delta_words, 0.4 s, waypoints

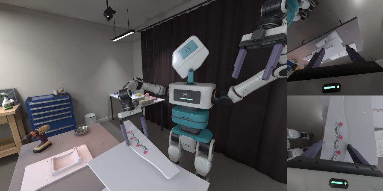R -48 380 597, 24 94 -24, -84 8 -53, 107. L 406 40 467, -32 94 -12, 36 0 -93, 90. Base. Camera 703, -1 22 98, 100 3 0

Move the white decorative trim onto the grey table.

R left 39 down 18 away 120 ccw 26 tipright 2 close 10 L right 0 B500500500
